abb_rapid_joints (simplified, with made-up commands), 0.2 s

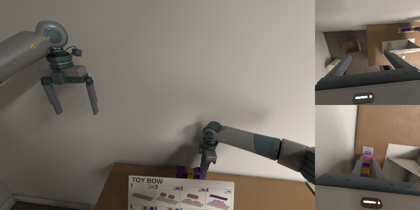R joints 70 38 -87 88 -106 80 -34, 645 -236 890, 0 0 -100, -100 8 0, 31. L joints 98 47 -70 96 -81 115 -128, 597 313 1279, 0 0 -100, 0 -100 0, 128. Torso joints 819. Base. Camera 146 2 1569, 86 1 -50, 2 -100 0
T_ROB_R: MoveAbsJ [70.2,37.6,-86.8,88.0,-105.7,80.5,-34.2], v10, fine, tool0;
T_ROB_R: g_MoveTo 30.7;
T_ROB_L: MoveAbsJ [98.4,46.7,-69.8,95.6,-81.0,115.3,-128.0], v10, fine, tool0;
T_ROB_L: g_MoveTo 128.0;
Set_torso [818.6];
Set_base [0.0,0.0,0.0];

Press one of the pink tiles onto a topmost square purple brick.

T_ROB_R: MoveAbsJ [69.6,37.3,-86.9,87.2,-105.9,79.9,-34.5], v30, fine, tool0;
T_ROB_R: g_MoveTo 0.0;
T_ROB_L: MoveAbsJ [98.4,46.5,-69.9,95.2,-81.1,115.3,-128.2], v10, fine, tool0;
Set_base [-0.2,-0.1,0.0];
